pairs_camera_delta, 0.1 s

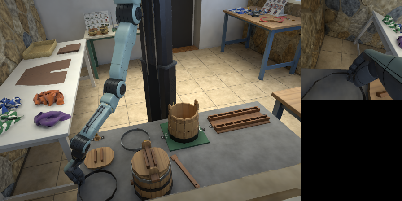R -359 415 1067, 32 85 41, -89 12 44, 0, tips 20 46 148, 28 64 150, 5 64 149, -16 63 145. Base. Camera 935, -8 -83 -56

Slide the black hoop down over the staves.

position x=-4 y=-31 z=-21 rotation rx=-2.8 ry=+3.6 rz=-6.7 thumb thumb_x=+3 thumb_y=+30 thumb_z=-14 index index_x=-2 index_y=-16 index_z=-7 middle middle_x=+1 middle_y=-7 middle_z=-3 ring ring_x=+0 ring_y=-3 ring_z=-1
